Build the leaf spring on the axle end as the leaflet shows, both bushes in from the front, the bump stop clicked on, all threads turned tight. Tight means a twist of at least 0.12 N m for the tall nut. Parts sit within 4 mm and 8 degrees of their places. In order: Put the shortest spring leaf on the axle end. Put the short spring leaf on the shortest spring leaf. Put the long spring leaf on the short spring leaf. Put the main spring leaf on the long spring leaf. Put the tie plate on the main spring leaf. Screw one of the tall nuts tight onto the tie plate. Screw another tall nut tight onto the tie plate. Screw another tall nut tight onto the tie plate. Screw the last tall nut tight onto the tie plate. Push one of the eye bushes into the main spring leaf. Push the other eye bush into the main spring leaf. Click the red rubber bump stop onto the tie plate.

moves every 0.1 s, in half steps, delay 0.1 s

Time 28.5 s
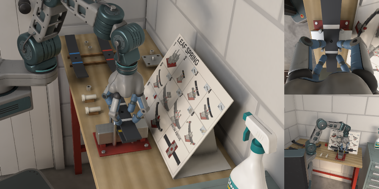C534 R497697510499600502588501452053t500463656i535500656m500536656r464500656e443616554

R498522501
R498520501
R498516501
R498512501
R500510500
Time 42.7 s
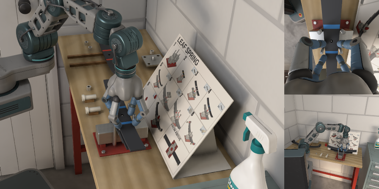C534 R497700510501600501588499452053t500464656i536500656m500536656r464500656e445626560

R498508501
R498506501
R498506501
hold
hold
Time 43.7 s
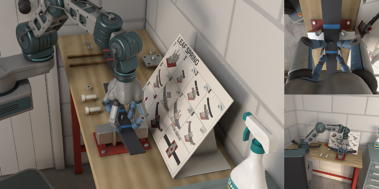C534 R497703510501600500588499452053t500464656i536500656m500536656r464500656e446627560

Rt500527487i459500476m500459477r541500477
Rt500512496i480500492m500480492r520500492
Rt500498501i501500500m500501500r499500500
Rt500494502i506500501m500506501r494500501
Rt500493502i507500501m500507502r493500502
Rt500495501
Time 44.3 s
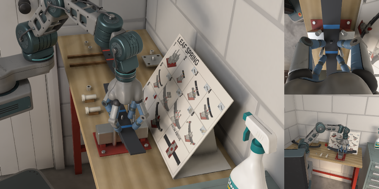C534 R497703510501600500588499452058t500461657i538500657m500538656r462500656e446627561

Rt500499500i502500501m500502501r498500501
hold
hold
R498488501
R498474501
R500458500
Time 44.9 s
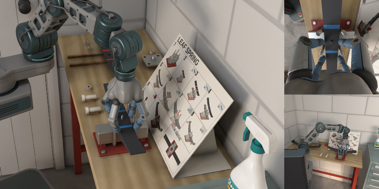C534 R497701510501600501588499452065t500458657i542500658m500542658r458500658e446627560

R500450500t500499500i501500500m500501500r499500500
R501448502
R498450508
R493456532497500495500
R487464558490500487500
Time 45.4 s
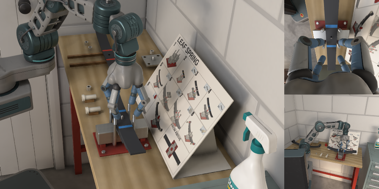C534 R496690511501600500588499452066t500457657i542500658m500542658r457500658e444624561

R479474585481500479500
R475486602476500470500
R471494611476500465500
R468500615479500468500
R470504618489500476500
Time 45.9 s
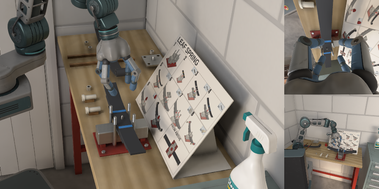C534 R492684533523596484585472454066t500457657i542500658m500543658r457500658e422613588

R472508621499498487500
R472510621508498493500
R474512620511498499500
R474514620512498500500
R474516620512496498500
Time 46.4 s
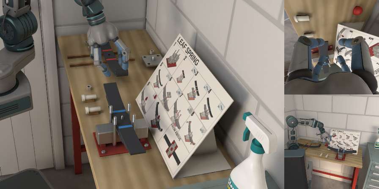C534 R484686568536592484580461455066t500457657i542500658m500543658r457500658e400609607

R474518620512496498500
R471518620513496499500
R473522619513498499500
R472524617515498498500
R473526619515496498500
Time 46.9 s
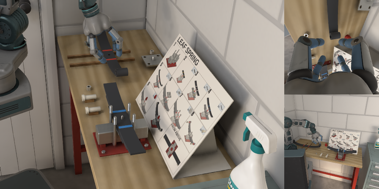C534 R478691597538592494581464453066t500457657i542500658m500543658r457500658e386608612

R475526618518496499500
R476528615520496498500
R477530610518496499500
R480532599513496499500
R487530586509496500500
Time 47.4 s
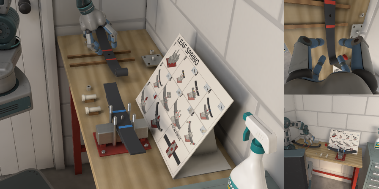C534 R471699630539591510582471450066t500457657i542500658m500543658r457500658e382609613

R492528567506498499500
R496526550
R501526534
R503522521
R503514510
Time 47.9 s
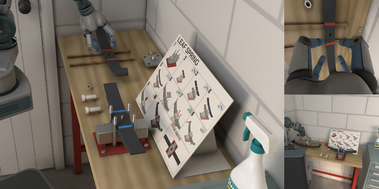C534 R470707645539591514582472450066t500457657i542500658m500543658r457500658e386609616

hold
hold
hold
hold
R510502501498500508500e517508509
R521508504494500517500
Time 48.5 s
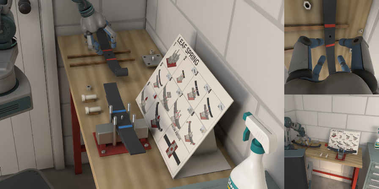C534 R470708646539591514582472450066t500457657i542500658m500543658r457500658e387610617

R524512505491500528500
R524514505488500535500
R521516504486500540500
R516518505488500539500
R515524503491500528500
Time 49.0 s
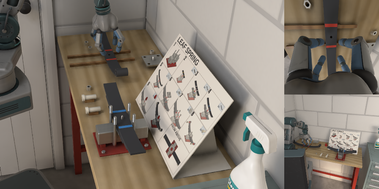C534 R475711647511599504587492452066t500457657i542500658m500543658r457500658e405614622

R510528501494500517500
R503526501496500509500
R503522501
R502520499
R500518500
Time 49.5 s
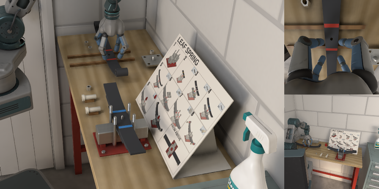C534 R477718647499600499588501452066t500457657i542500658m500543658r457500658e418619625

R500516500
R500514500
hold
hold
hold
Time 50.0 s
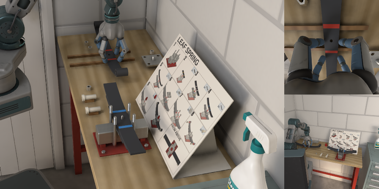C534 R477721647499600500588501452066t500457657i542500658m500543658r457500658e419620626

Rt500503500i495500499m500495499r505500499
Rt500512497i481500495m500481495r518500495
Rt500504499i493500498m500493498r507500498
Rt500513496i481500493m500481493r519500493
R500504500t500498501i504500501m500504501r497500501
R500510500t500497501i505500501m500505501
R499514498t500511497i483500494m500483494r517500494
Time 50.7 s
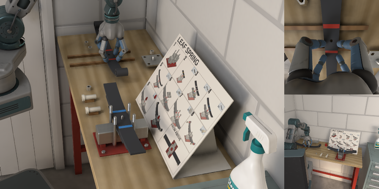C534 R477721647499600500588501452053t500463656i535500656m500536656r463500656e419620626

Rt500525489i462500481m500462481r537500481
Rt500535482i449500467m500449467r550500468
hold
hold
hold
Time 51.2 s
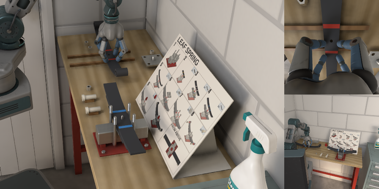C534 R476722647499600500588500452053t500464656i535500656m500536656r464500656e419620626

R500504500
R500496500
R501488502
R503480501
R503474501
R501468497
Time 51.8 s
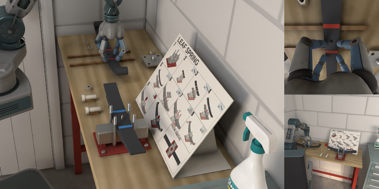C534 R476721647499600499588500452053t500464656i535500657m500535657r464500656e418620626

R501462490
R504446479
R507440459
R508440438504500500500
R513444417
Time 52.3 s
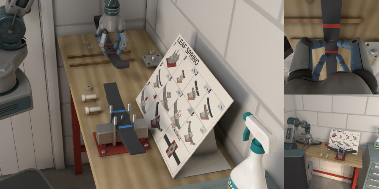C534 R478710641499600498588500452053t500464656i535500657m500535657r464500656e415617623

R516444406
R516448399
R515450397
R514452395
R514454395
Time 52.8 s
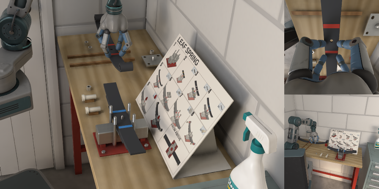C534 R481699616500600499588500453053t500464656i535500657m500535657r464500656e413613613

R516456394
R517456396
R516458394
R516460394
R516462394
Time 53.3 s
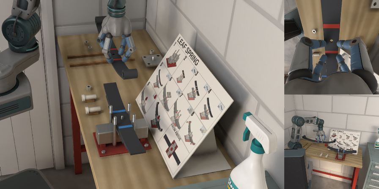C534 R485690591500600499588500453053t500464656i535500657m500535657r464500656e416611605

R518464393e536510461
R515468393
R515474393503502498500
R516478390
R517484389503502501500
